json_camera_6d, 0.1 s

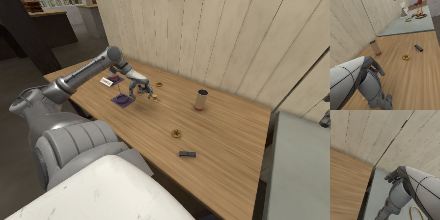R 407 -3 305, 0 71 70, 80 -42 42, 104, tips 9 -10 133, 25 112 135, 7 113 135, -11 113 131. L -125 -66 659, -2 87 50, -99 6 -14, 39, tips 13 -13 128, 16 -88 129, 7 -47 81, -11 -44 72. Base. Camera 545, 0 -71 -70
{"right": {"position": [0.407, -0.003, 0.305], "rotation": [-0.599, -0.562, 0.570, 0.800, -0.424, 0.424], "gripper": 0.104, "thumb": [0.009, -0.010, 0.133], "index": [0.025, 0.112, 0.135], "middle": [0.007, 0.113, 0.135], "ring": [-0.011, 0.113, 0.131]}, "left": {"position": [-0.125, -0.066, 0.659], "rotation": [0.153, 0.498, -0.854, -0.988, 0.063, -0.140], "gripper": 0.039, "thumb": [0.013, -0.013, 0.128], "index": [0.016, -0.088, 0.129], "middle": [0.007, -0.047, 0.081], "ring": [-0.011, -0.044, 0.072]}, "base": [0.000, 0.000, 0.000]}

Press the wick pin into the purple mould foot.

{"right": {"position": [0.407, -0.003, 0.305], "rotation": [-0.600, -0.563, 0.569, 0.800, -0.423, 0.425], "gripper": 0.104, "thumb": [0.009, -0.010, 0.133], "index": [0.025, 0.112, 0.135], "middle": [0.007, 0.113, 0.135], "ring": [-0.011, 0.113, 0.131]}, "left": {"position": [-0.085, -0.032, 0.648], "rotation": [0.024, 0.441, -0.897, -0.999, -0.021, -0.037], "gripper": 0.039, "thumb": [0.013, -0.013, 0.128], "index": [0.016, -0.089, 0.129], "middle": [0.007, -0.047, 0.081], "ring": [-0.011, -0.044, 0.072]}, "base": [0.000, 0.000, 0.000]}
